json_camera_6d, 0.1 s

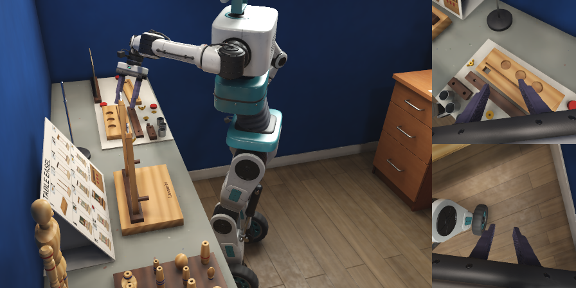R 133 46 2241, -3 84 54, 22 -52 83, 42. L -389 -174 1782, -24 97 10, -89 -26 38, 68. Base. Camera 1728, 3 -84 -54
{"right": {"position": [0.133, 0.046, 2.241], "rotation": [-0.975, -0.139, 0.171, 0.218, -0.519, 0.827], "gripper": 0.042}, "left": {"position": [-0.389, -0.174, 1.782], "rotation": [-0.390, -0.004, -0.921, -0.889, -0.260, 0.377], "gripper": 0.068}, "base": [0.000, 0.000, 0.000]}

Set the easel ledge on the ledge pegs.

{"right": {"position": [0.134, 0.046, 2.241], "rotation": [-0.976, -0.139, 0.171, 0.218, -0.519, 0.826], "gripper": 0.042}, "left": {"position": [-0.391, -0.172, 1.781], "rotation": [-0.371, 0.020, -0.928, -0.900, -0.253, 0.354], "gripper": 0.108}, "base": [0.000, 0.000, 0.000]}
